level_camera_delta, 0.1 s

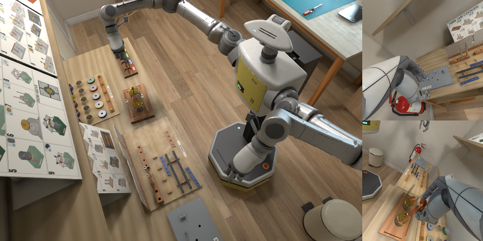R -386 889 951, 1 100 -3, 26 -3 -96, 18, tips 15 26 134, 17 73 135, 7 49 68, -11 47 60. L 131 806 274, 0 100 0, 76 0 65, 35, tips 14 -25 134, 26 -77 136, 7 -77 135, -11 -43 71. Base. Camera 2061, -7 85 52, 100 8 0

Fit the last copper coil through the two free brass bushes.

R495537487497483498485t500513497i502487497m500500500r500500500 L499500500500500500499t499500500i500501500r500500500
